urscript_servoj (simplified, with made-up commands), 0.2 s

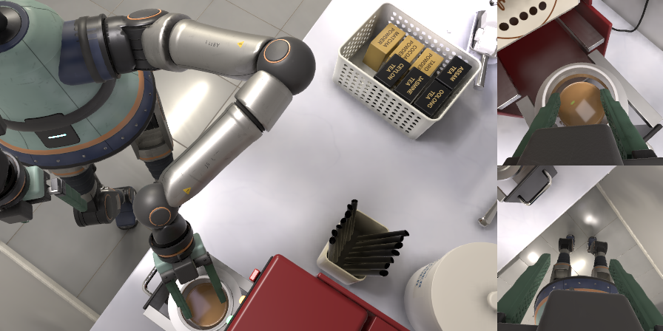R joints 130 4 -91 80 130 -98 79, 346 42 1224, 0 0 -100, 0 -100 0, 80. L joints -54 132 56 118 68 -67 87, 523 240 1081, 63 14 -77, 22 -97 1, 54. Torso joints 382. Camera 564 312 1887, -33 7 -94, 20 98 0
right: servoj([2.2740, 0.0627, -1.5890, 1.3930, 2.2606, -1.7106, 1.3750])
right: rq_move(0)
left: servoj([-0.9338, 2.3088, 0.9765, 2.0516, 1.1795, -1.1736, 1.5203])
left: rq_move(82)
set_torso([0.382])

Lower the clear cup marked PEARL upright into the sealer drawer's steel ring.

right: servoj([2.2734, 0.0637, -1.5896, 1.3976, 2.2600, -1.7080, 1.3772])
left: servoj([-0.9294, 2.3271, 0.9147, 2.0643, 1.1424, -1.1308, 1.5702])
left: rq_move(73)
set_torso([0.383])
